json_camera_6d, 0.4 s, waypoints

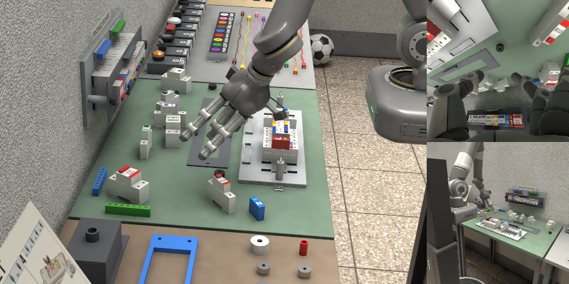R 30 -27 1608, -38 65 66, -62 35 -70, 58, tips 0 -42 176, 30 124 157, 0 39 178, -30 124 157. Camera 837, 4 -89 -45
{"arm": {"position": [0.030, -0.027, 1.608], "rotation": [0.689, 0.672, -0.271, -0.618, 0.350, -0.703], "gripper": 0.058, "thumb": [0.000, -0.042, 0.176], "index": [0.030, 0.124, 0.157], "middle": [0.000, 0.039, 0.178], "ring": [-0.030, 0.124, 0.157]}}

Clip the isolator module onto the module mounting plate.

{"arm": {"position": [-0.020, -0.019, 1.587], "rotation": [0.910, 0.414, -0.008, -0.210, 0.444, -0.871], "gripper": 0.059, "thumb": [0.000, -0.042, 0.176], "index": [0.030, 0.124, 0.158], "middle": [0.000, 0.040, 0.178], "ring": [-0.030, 0.125, 0.157]}}
